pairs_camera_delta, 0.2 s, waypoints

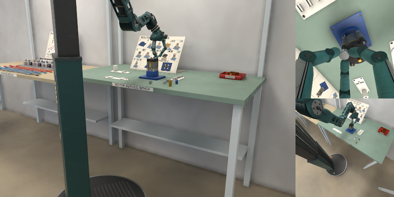R 62 -289 1669, -1 96 26, -100 0 -4, 20, tips 0 -19 151, 16 9 151, -15 9 151. Base. Camera 1166, 0 -96 -26

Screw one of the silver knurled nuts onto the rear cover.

position x=+1 y=+2 z=-1 rotation rx=+0.1 ry=-30.4 rz=-8.3 grip=-2 thumb thumb_x=+0 thumb_y=+1 thumb_z=+0 index index_x=+0 index_y=-1 index_z=+0 middle middle_x=+0 middle_y=-1 middle_z=+0 | base forward=+0 left=+0 turn_left=+0.0
